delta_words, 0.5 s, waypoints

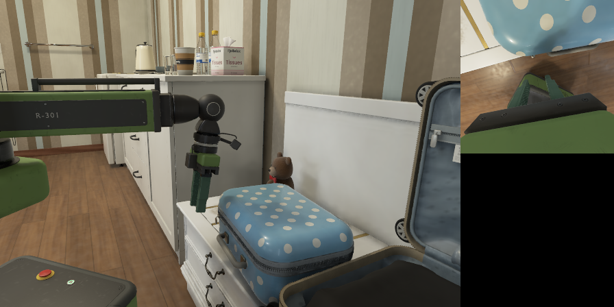R -85 341 789, -14 99 -10, 40 -4 -92, 40. Camera 484, 0 25 97, 100 0 0

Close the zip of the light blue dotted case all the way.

R up 32 tipright 1
